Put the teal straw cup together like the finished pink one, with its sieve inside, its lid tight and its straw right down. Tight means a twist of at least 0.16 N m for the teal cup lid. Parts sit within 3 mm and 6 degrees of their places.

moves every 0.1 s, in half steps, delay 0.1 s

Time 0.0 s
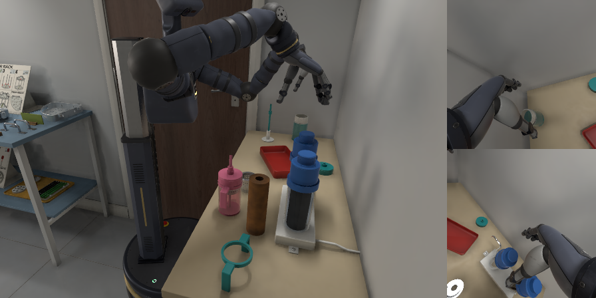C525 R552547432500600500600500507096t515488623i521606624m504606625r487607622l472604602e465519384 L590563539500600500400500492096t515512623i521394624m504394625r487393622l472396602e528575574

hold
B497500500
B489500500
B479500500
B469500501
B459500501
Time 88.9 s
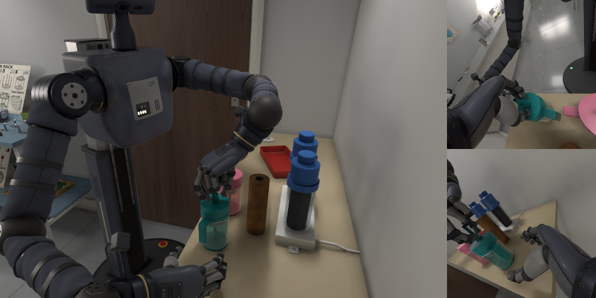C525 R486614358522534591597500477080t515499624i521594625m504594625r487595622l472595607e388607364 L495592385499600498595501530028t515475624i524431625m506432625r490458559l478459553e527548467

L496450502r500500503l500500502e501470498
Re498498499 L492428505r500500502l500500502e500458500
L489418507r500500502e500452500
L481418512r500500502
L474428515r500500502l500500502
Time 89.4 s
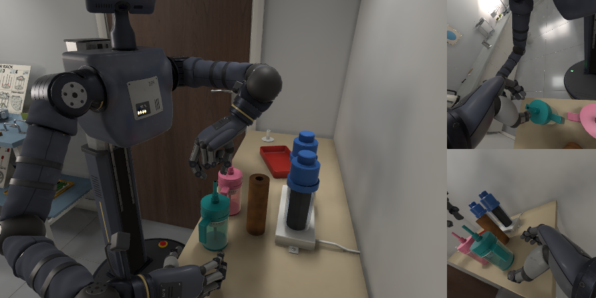C525 R486614358522534591597500477080t515499624i521594625m504594625r487595622l472595607e388606364 L493575386499600498595501530034t515478624i524429625m506429625r490459564l478461558e527540467

L478446512m501500500r500501501
L485462509r500501501
L492482505l501500500
hold
hold
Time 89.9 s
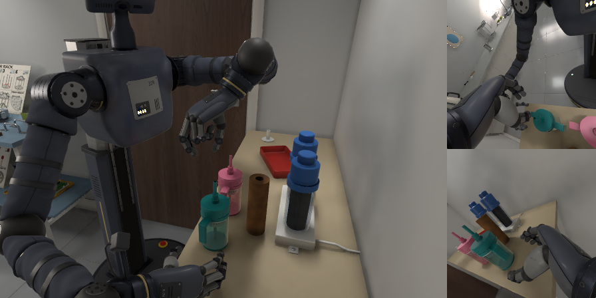C525 R486614358522534591597500477080t515499624i521594625m504594625r487595622l472595607e388606364 L488564388499600498595501530034t515478624i524429625m507429625r490460566l479461559e527533468

hold
hold
hold
hold
hold
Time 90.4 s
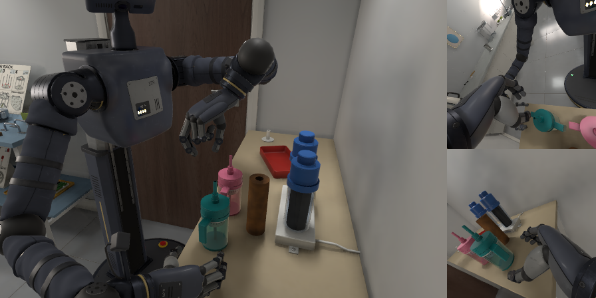C525 R486614358522534591597500477080t515499624i521594625m504594625r487595622l472595607e388606364 L488564388499600498595501530034t515478624i524429625m507429625r490460566l479461559e527533468

hold
hold
hold
hold
hold
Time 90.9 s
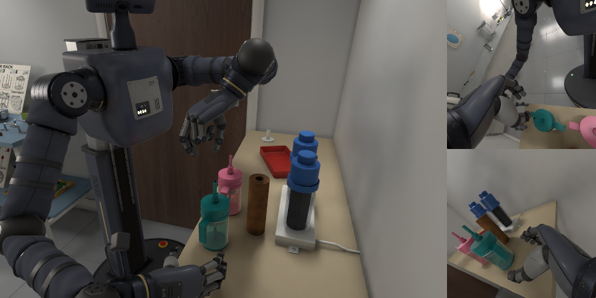C525 R486614358522534591597500477080t515499624i521594625m504594625r487595622l472595607e388606364 L488564388499600498595501530034t515478624i524429625m507429625r490460566l479461559e527533468

done
